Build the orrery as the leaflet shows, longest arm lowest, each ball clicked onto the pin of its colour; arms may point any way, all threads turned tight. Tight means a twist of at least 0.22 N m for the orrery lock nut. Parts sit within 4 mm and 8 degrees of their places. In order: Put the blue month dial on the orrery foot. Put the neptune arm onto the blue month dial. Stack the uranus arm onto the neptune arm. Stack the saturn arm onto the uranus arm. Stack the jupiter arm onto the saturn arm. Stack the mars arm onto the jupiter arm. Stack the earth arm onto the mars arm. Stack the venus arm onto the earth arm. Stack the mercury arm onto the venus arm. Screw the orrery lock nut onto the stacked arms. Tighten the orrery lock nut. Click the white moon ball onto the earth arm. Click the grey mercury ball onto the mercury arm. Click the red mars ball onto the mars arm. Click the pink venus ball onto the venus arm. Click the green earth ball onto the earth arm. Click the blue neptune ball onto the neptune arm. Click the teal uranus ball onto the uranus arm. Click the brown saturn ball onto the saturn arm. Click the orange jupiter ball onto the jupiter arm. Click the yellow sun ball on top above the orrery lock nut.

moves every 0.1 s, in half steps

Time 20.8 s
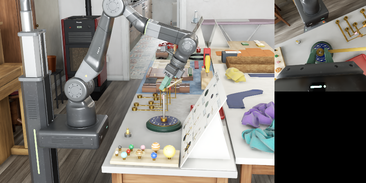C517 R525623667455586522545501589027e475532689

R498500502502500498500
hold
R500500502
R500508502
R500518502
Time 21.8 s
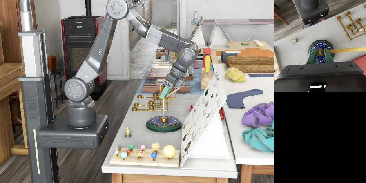C517 R525635667455586522545500589027e480535688

R498582500
R498574500
R498560502
R498544502
R498530502
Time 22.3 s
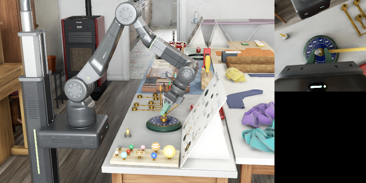C517 R525654667455587522545500589027e489541686

R498514500
hold
hold
R498502502500500500513
hold
hold
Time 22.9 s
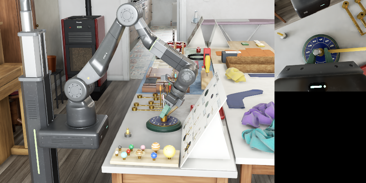C517 R525655667455587522545500589031e490542685

hold
R498500500
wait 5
R498498502
hold
R498498502
hold
hold
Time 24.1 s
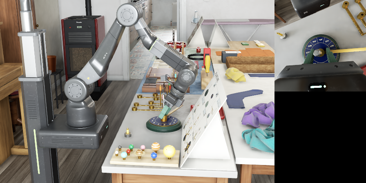C517 R525656667455587522545500589040e490542685

R498476502
R498448502
R498418500
R500400502
R496392510500502500500
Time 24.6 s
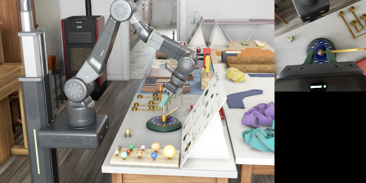C517 R525640668455587522545500589040e482536687

R493394521500504500500
R484412550500514500500
R477438579502522502500
R474472599502528502500
R472500609500530500500
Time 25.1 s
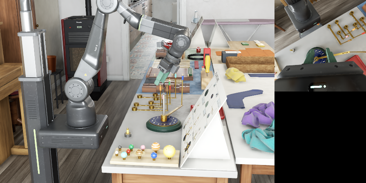C517 R521620683459587529558500582040e466528694

R470516611500532500500
R470520611502534500500
R470522611502536500500
R470522611502536500500
R472522609502538500500
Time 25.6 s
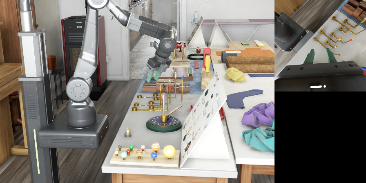C517 R513625713470587540580501560040e454524701

R474522609500538498497
R472522609500538498500
R473522607502538500500
R473520607502538500500
R475522607500536500500
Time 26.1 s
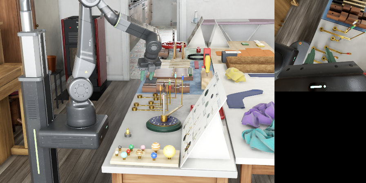C517 R507631743485587547596501529037e443522705

R473522607500534498500
R473524605502534498500
R474532601502534500500
R477546595502532500500
R481568578502526498500
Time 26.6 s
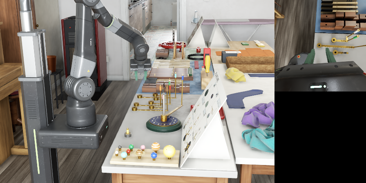C517 R500640771500587550600500498037e441522712

R487582557502522498500
R493576529500514500500
R497558508
R498532498
hold
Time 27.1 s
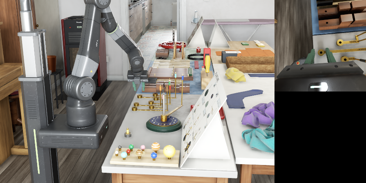C517 R498656779506587549599500488037e451526724

R498500498
hold
hold
hold
R500500498
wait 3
R500516498
R501534496
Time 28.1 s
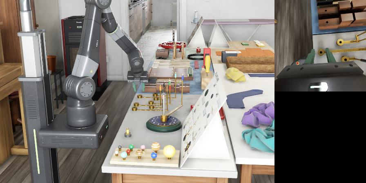C517 R498658778506587550599500488037e453527725

R500538498
R500532498
R500518498
hold
hold
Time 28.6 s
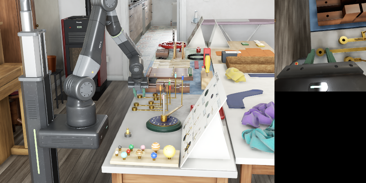C517 R499665778506587549599500488037e458529730

R498498498500500500478
hold
hold
hold
hold
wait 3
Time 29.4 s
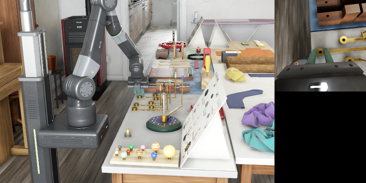C517 R498665778506587549599500488027e458529729

R500478500
R500454500
R498426498
R498404498
R499394496
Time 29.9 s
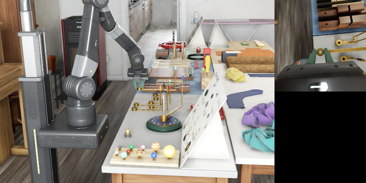C517 R498653778505587549599501488027e447524720

R501394492
R505396485500506498500
R508400473500514498500
R513406458500520498500
R517414442500524500500
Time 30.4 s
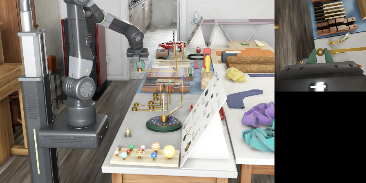C517 R500623772511587549598500478027e428520701

R520430426500526500500
R524446415500528498500
R527464405500530498500
R528480399500532500500
R531494396498534500500
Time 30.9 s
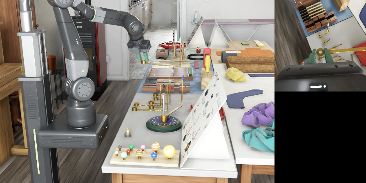C517 R506609749523586545588501453027e413522692

R531502396498534500500
R529508395498534500500
R529510393498534498500
R529510393498534498500
R529510393498534500500
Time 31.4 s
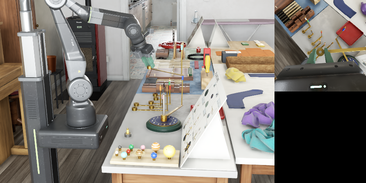C517 R514610720536586535569501427027e407522696

R529510393498534500500
R529510393496534499500
R527512393496532499500
R529514393498530500500
R529516393498530500500
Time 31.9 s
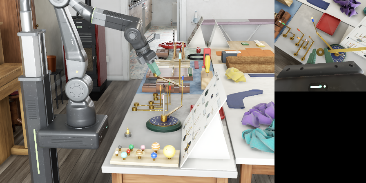C517 R521613691545587522543501410027e414521701

R527520395498528500500
R524526401498526500500
R522532412498522500500
R515536444498512500500
R508536477
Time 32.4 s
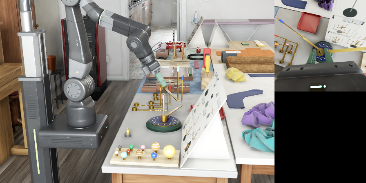C517 R527620668548587513524501403027e429520699

R501524494
hold
hold
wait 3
R500500502
hold
